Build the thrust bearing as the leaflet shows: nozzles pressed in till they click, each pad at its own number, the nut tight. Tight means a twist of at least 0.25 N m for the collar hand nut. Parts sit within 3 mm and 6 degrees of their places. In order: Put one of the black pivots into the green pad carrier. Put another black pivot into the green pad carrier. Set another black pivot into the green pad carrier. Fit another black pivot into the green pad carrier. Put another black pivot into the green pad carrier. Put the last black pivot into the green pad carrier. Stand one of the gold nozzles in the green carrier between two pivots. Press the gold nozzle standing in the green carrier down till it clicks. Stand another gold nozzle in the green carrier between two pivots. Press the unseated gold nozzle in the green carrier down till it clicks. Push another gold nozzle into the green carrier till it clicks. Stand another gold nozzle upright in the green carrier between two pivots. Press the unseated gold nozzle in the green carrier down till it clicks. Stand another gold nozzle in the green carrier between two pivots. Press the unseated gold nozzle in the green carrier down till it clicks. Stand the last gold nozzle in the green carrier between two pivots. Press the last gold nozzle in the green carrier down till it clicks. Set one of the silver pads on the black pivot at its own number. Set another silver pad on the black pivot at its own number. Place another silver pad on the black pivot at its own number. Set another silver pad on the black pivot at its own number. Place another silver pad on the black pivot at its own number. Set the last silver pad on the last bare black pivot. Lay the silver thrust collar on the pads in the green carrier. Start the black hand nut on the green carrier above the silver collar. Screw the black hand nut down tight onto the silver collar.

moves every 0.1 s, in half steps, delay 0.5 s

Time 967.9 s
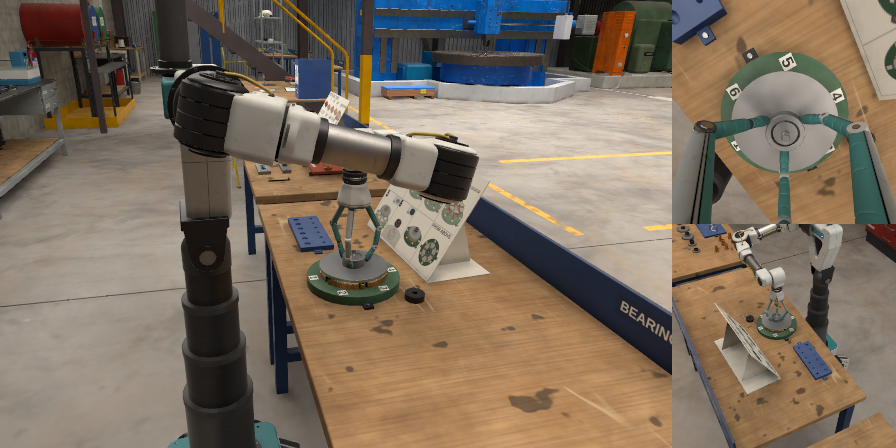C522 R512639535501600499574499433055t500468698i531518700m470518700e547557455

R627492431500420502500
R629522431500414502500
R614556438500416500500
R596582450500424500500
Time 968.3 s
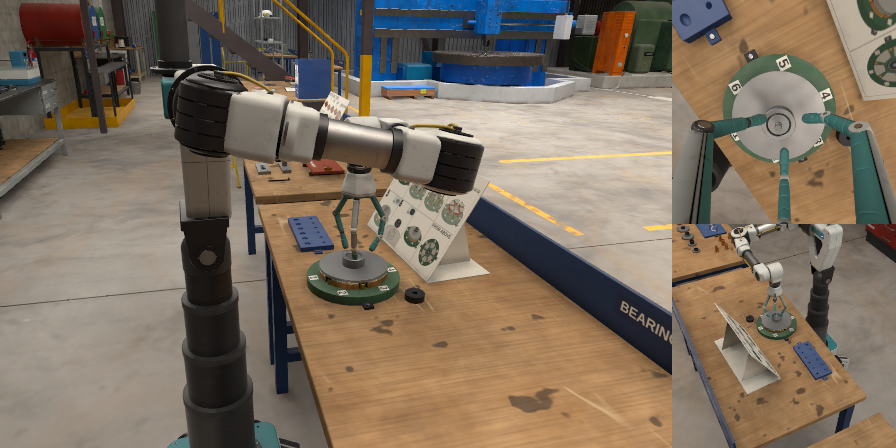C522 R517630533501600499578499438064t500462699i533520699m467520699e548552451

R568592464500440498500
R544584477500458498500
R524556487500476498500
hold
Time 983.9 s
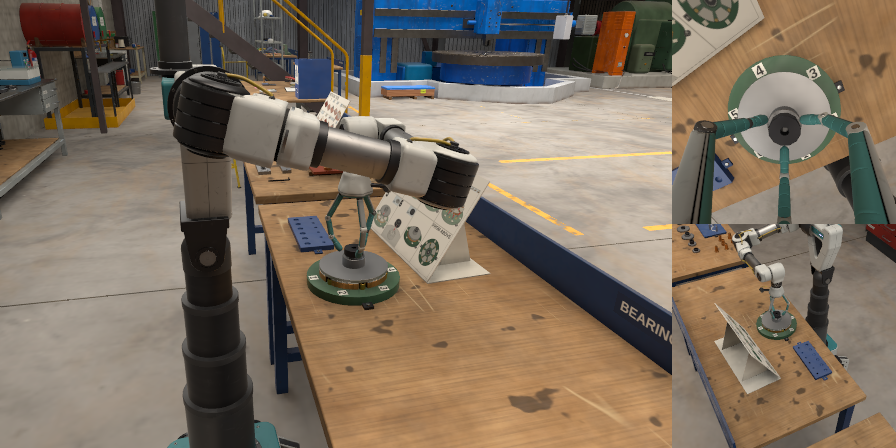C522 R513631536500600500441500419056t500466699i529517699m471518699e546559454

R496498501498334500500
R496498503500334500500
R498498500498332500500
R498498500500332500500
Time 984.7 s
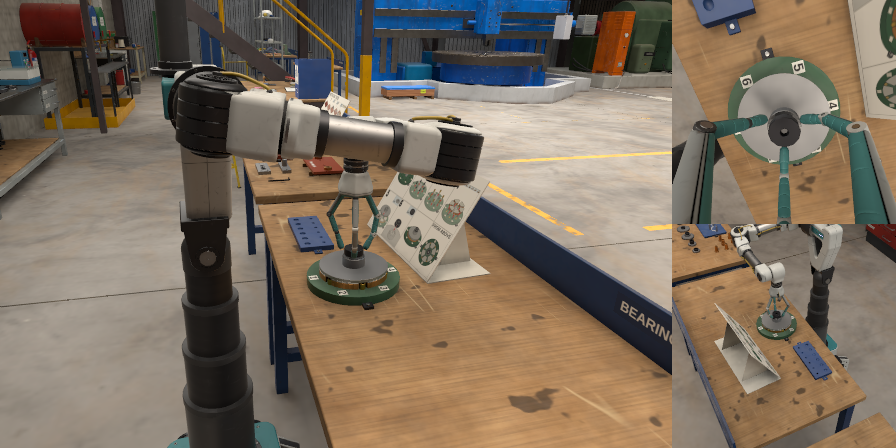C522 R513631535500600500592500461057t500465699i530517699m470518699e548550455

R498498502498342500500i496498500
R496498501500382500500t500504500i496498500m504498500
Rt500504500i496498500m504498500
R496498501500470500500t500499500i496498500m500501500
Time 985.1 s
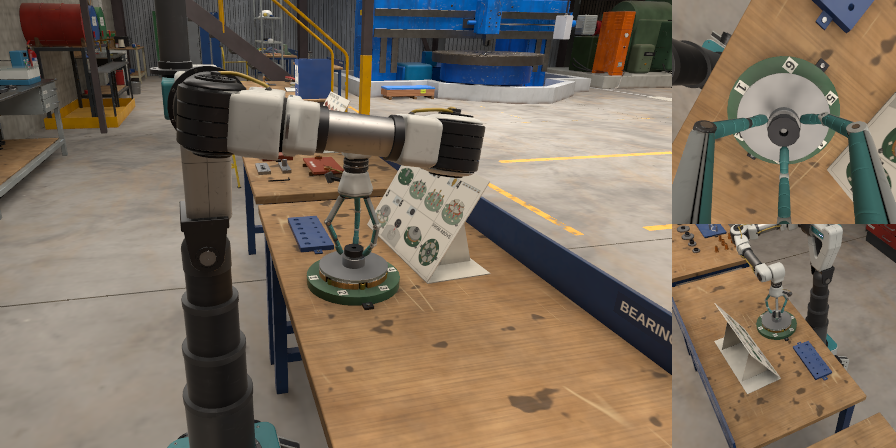C522 R513631535500600500588500547057t500465699i530517699m470518699e549546456

Rt500499500i500499500m501500500
Rt500505499i494495498m508496498
Rt500512498i487492496m515492496
R498500500500508500500t500515496i482490494m519489494
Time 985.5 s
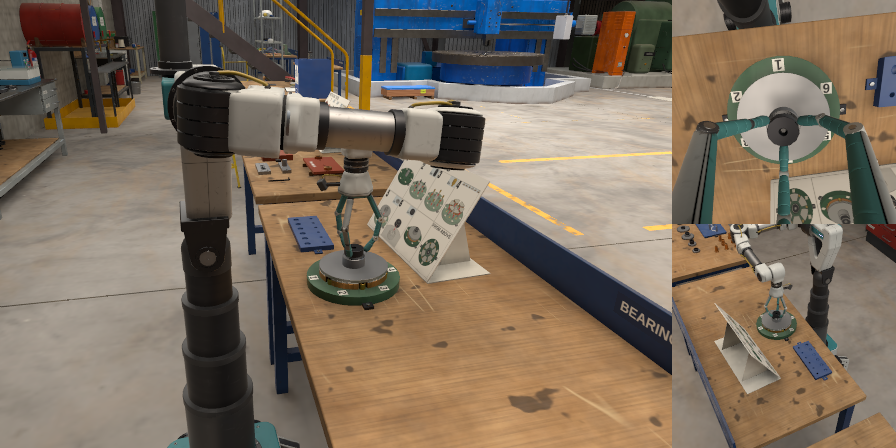C522 R513631535500600500530500596048t500469699i526515699m474515699e549543456

R498498500500550500500
R498498500500598500500t500513497i483490495
R498498502500638500500
R498498502500656500500
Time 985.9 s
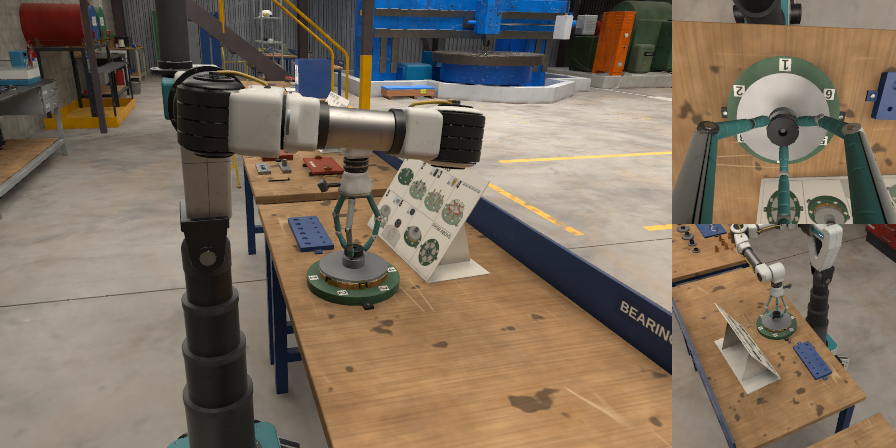C522 R513631536500600500522500598046t500469699i524514699m474515699e549543456

R496498501500662500500
R496498501500666500500
R496498501500666498500
R496498501500668498500
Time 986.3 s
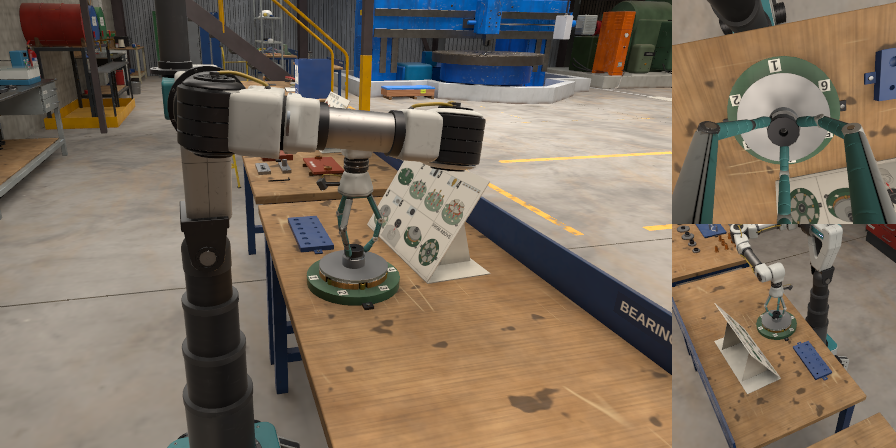C522 R513631535500600500549500587044t500471699i524514699m475515699e549544456

R496498501500666498500e497518496
R496498503500666500500
R496498503502666500500
R496498503502668500500
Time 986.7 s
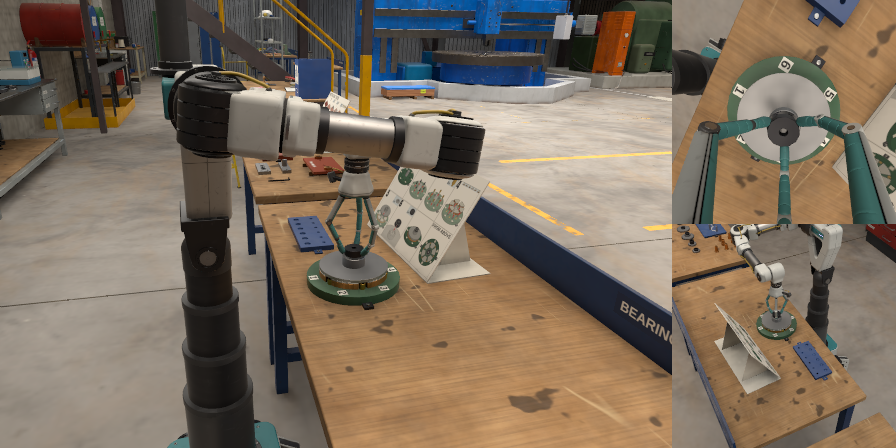C522 R513631535500600500598500519044t500471699i524514699m475515699e549547455

R496498503500668498500
R496498503500668500500i482491495m517487495
R496498503500666500500
R496498503500666500500
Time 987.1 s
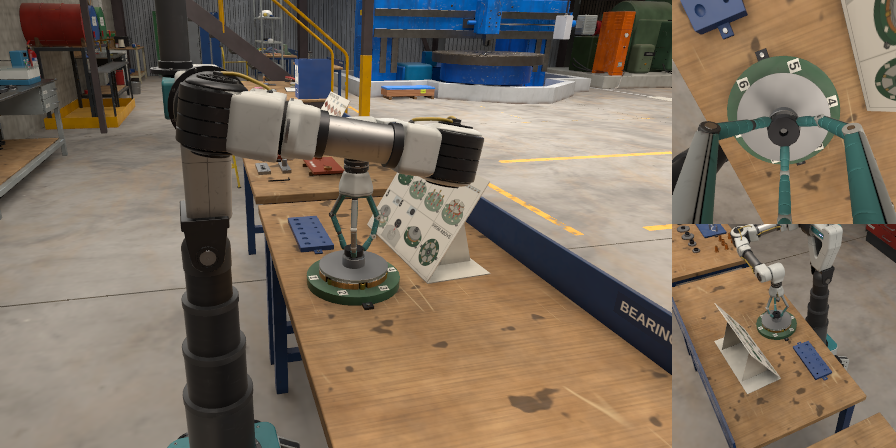C522 R513632535500600499576500435044t500471699i524514699m475516699e548550455

R496498503500666498500
R496498503500668498500
R496498503500668498500
R496498503502668498500i480491494m516487495
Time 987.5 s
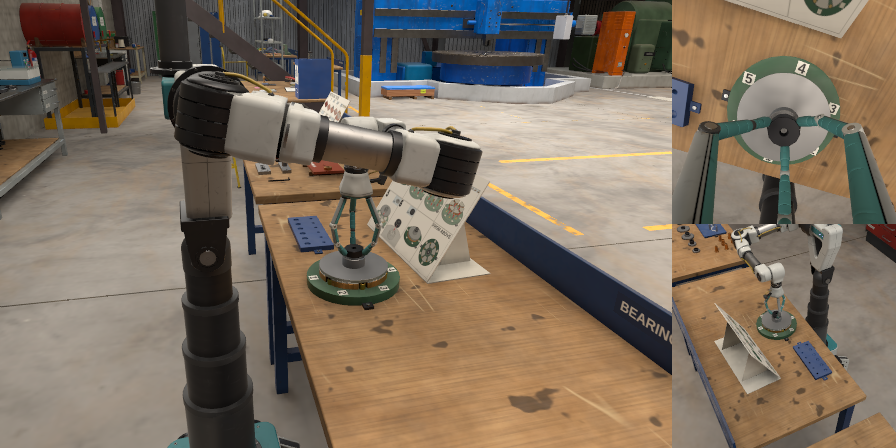C522 R513632535500600500497500400044t500471699i524514699m476516699e547554454

R496498503502666500500
R497498505502666500500
R496498503500666500500
R497498505500660500500t500509498i485494496m512491496
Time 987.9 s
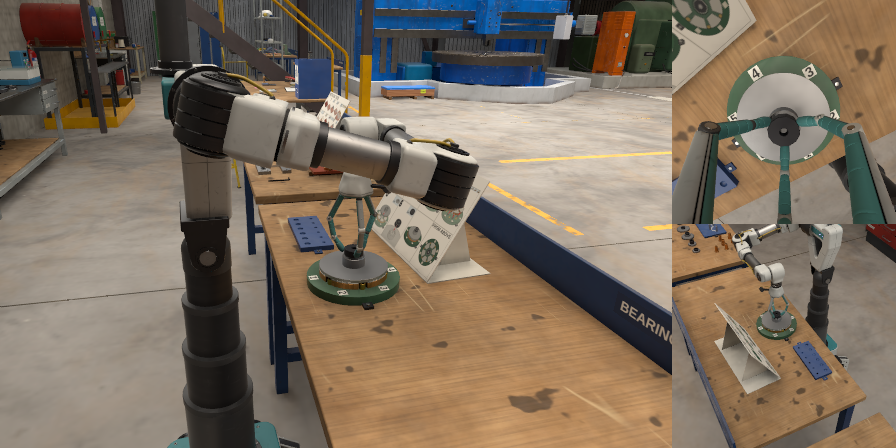C522 R513632535500600499420500440044t500471699i524514699m476516699e546560454

R499498504500618498500t500503499i495498499m504497499
R498498502500562498500t500499500i501500500m500501500
R498498502500480500500i501501500m499501500
R498498502500412500500t500499500i501502500m498501500
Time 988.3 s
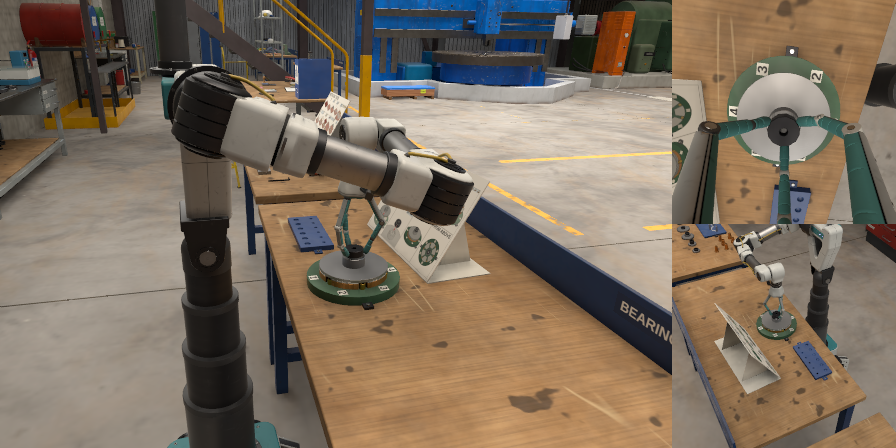C522 R513632535500600500403500524044t500471699i524514699m476515699e544566453

R498498500500366500500t500498500i501502500m497501500
R498498500500344500500t500497500i503501500m497502500
R496498501500338500500
R498498500500334500500t500499500i503501500m498501500
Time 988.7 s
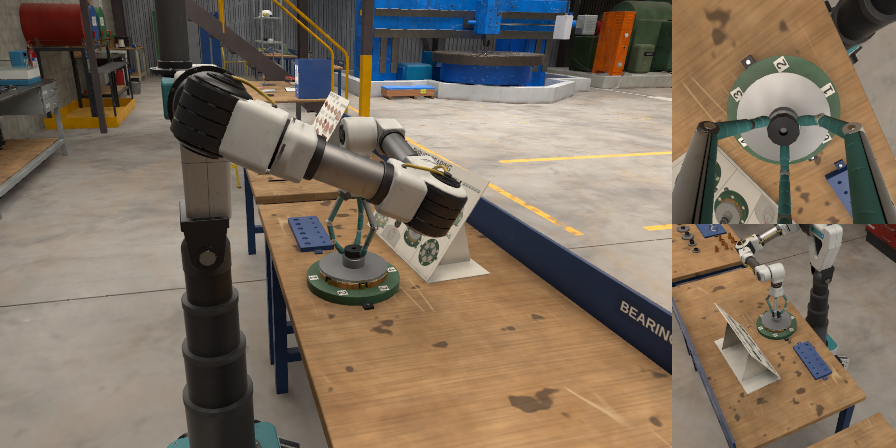C522 R513632535500600500433500574047t500469699i526514699m475516699e542571453

R498500500500334500500
R498498500500334500500
R498498502500334500500
R496498501498334500500t500499500
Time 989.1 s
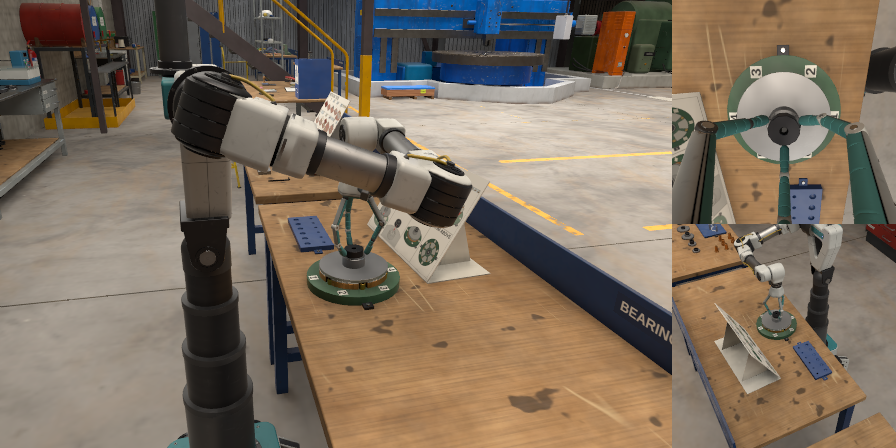C522 R513632536500600500401500516053t500466699i528517700m472517699e544567453

R498498502500332500500
R496498501500332500500
R498498500500332500500m499500500
R498498500500334500500
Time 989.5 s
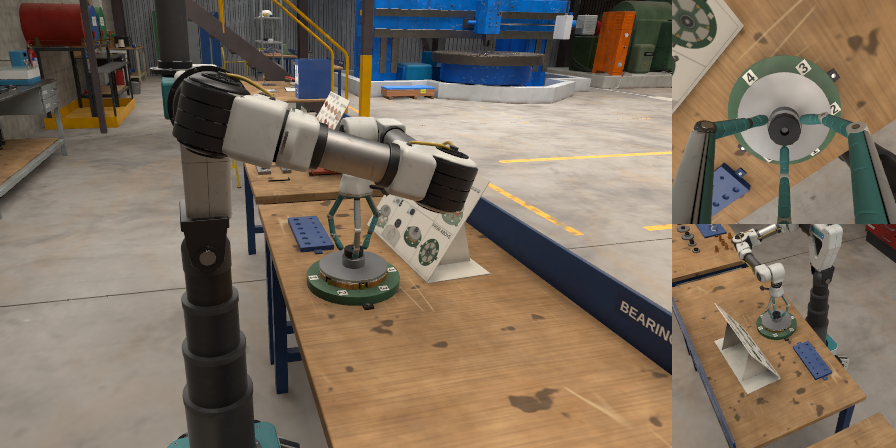C522 R513632535500600500425500433056t500466699i530517700m471518699e546561453

R498498500500334500500
R498498500500334500500
R498498502500334500500
R496498501500332500500
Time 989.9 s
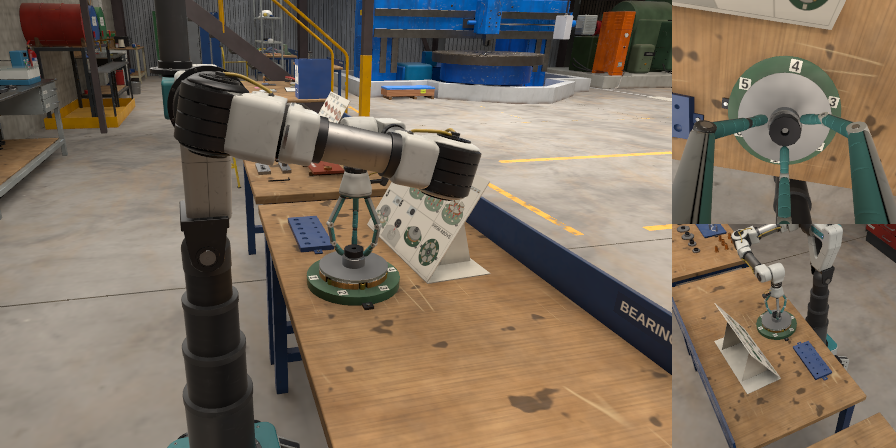C522 R513632536500600500506500400057t500465699i530517700m471518699e547555454

R496498503498332500500
R496498501498332500500
R498500500498334500500
R498500500500334500500t500502500i498499500m502498500
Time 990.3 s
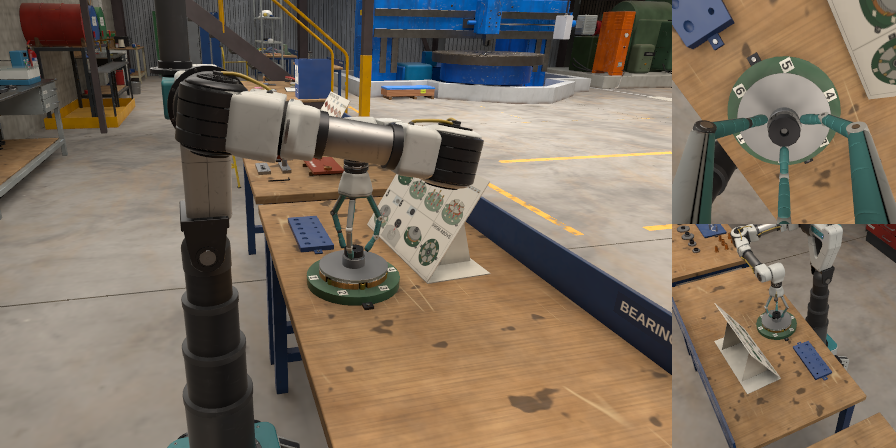C522 R513632535500600500581500442057t500465699i530517700m470518699e548551455

R498498500500334500500t500504500i496497500m504497500
R498498500500342500500
R498498502498382500500t500504500i496497500m504498500
Rt500504500i495498500m504498500
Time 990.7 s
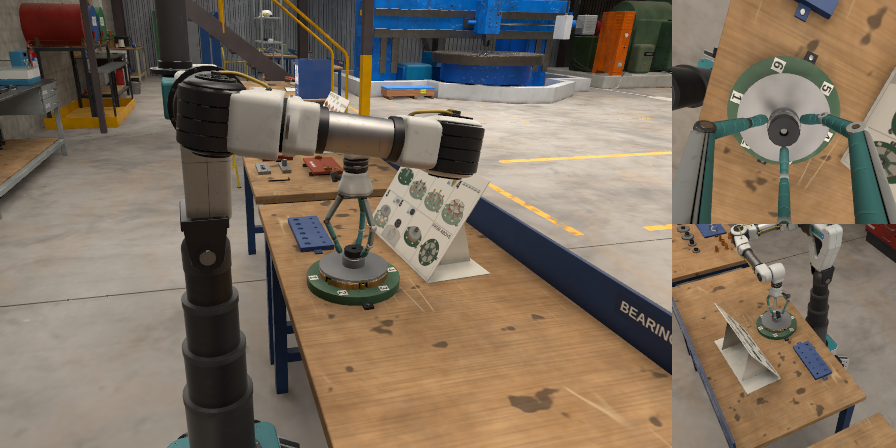C522 R513632535500600500596500527057t500465699i530517700m470518699e548547456

R498498502500470500500i495498500m500501500
R498498500500490500500t500502500i496498499m504498499
R498498500t500508498i491493497m511495497
Rt500513497i485489495m518490495
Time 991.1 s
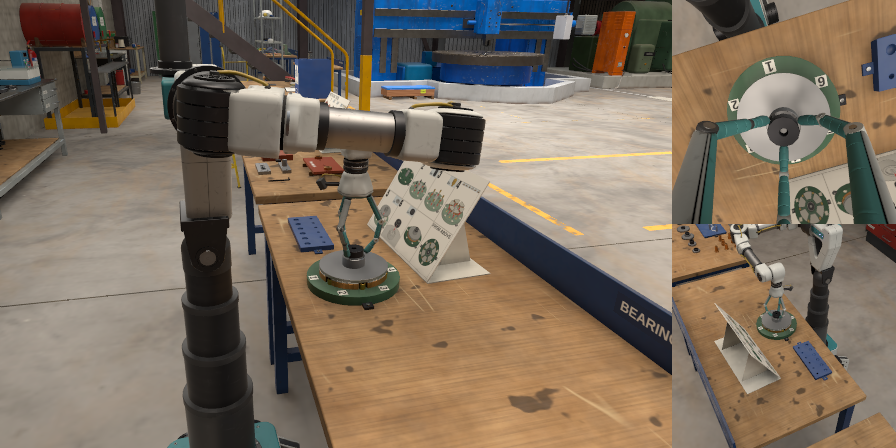C522 R513632535500600500541500591049t500469699i527515700m473515699e549544456

R498498500500508500500t500514496i484488494m518490494
R498498500500550500500m517490495
R498498500500598500500m516489495
R496498503500638500500i483490494
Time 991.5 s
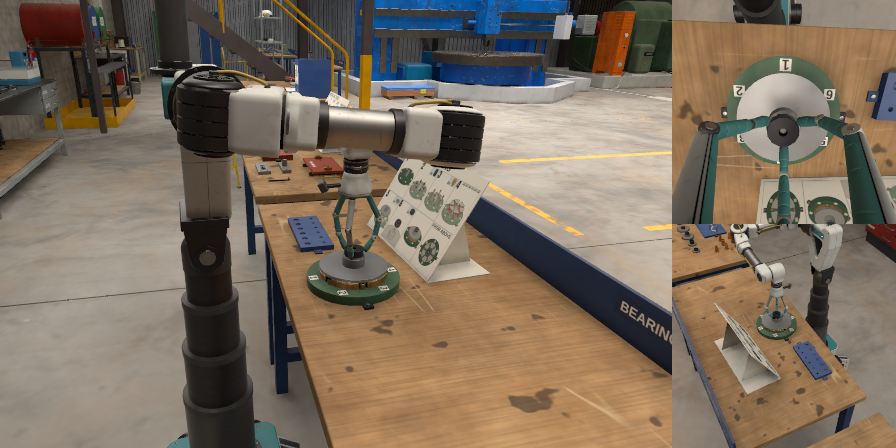C522 R513632535500600500522500598047t500469699i524515700m473515699e549543456

R496498503500656500500
R496498503500664500500e498514498
R496498501500666500500
R496498501500666498500
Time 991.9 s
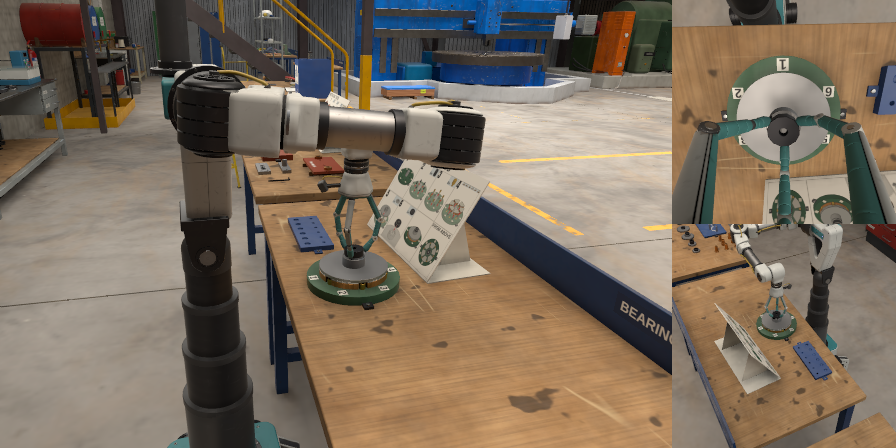C522 R513632535500600500533500594044t500471699i525513699m476515699e549543456

R496498501500666498500
R496498501500666498500
R496498503502668500500i483490495m515487495
R496498503502668500500
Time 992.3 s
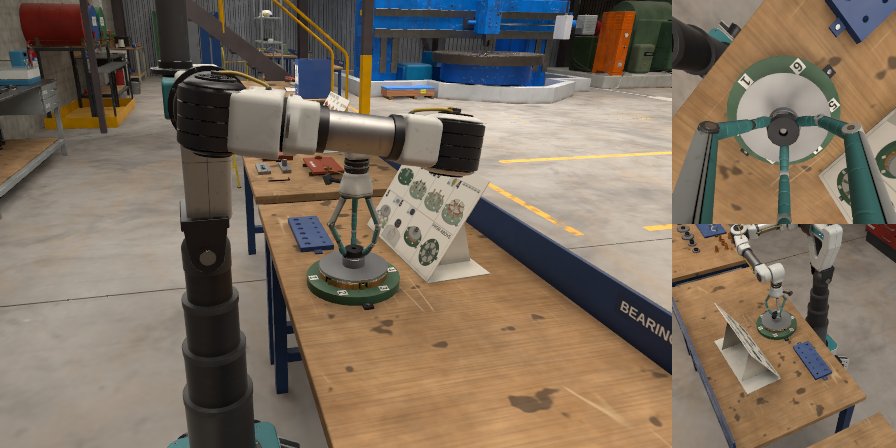C522 R513632535500600500592500540044t500471699i524514699m475515699e549546456

R496498503502668500500
R496498503500666500500
R496498503500666500500
R496498503500668500500
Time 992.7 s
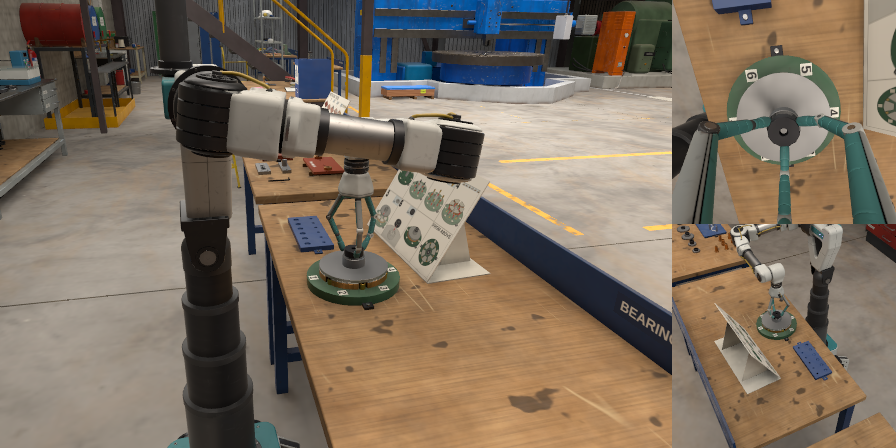C522 R513632535500600499589499454044t500471698i525514699m476515699e548549455

R496498503500668498500
R496498503500668498500
R496498503500666498500
R497498505500666500500
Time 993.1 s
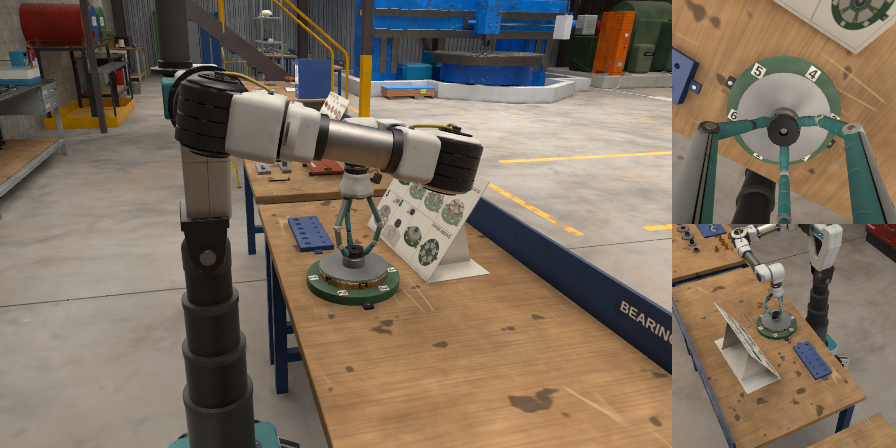C522 R513632535500600500520500402044t500471698i524514699m475515699e548553454

R497498505500668500500
R497498505500668500500
R496498503500668498500
R498498502500668498500
